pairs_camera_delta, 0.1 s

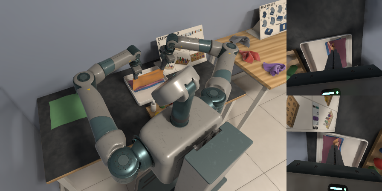R 137 -201 1342, -15 51 85, 42 81 -41, 2. L -54 -128 1286, 1 45 89, -43 -81 41, 2. Base. Camera 1810, -4 -66 -75

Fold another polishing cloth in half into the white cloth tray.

R: position x=+9 y=+22 z=-3 rotation rx=-0.1 ry=+0.0 rz=+0.0 grip=+1 | L: position x=+10 y=+21 z=-3 rotation rx=-0.1 ry=-0.1 rz=+0.2 grip=+1 | base forward=+0 left=+0 turn_left=+0.0
